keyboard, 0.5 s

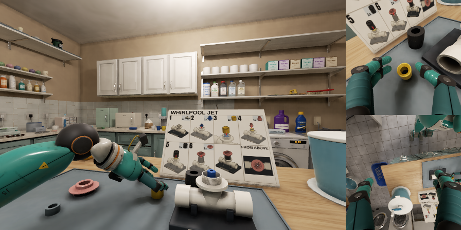R 355 -238 7, 0 100 1, -94 0 34, 126, tips 0 -75 146, 12 74 147, -12 74 147. L -45 191 422, 59 57 57, 57 21 -79, 50, tips 0 34 145, 12 -33 146, -12 -33 147. Base. Head 20 1. Camera 255, 0 2 100, 100 0 0

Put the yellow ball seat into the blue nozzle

L> d1 f16 x1
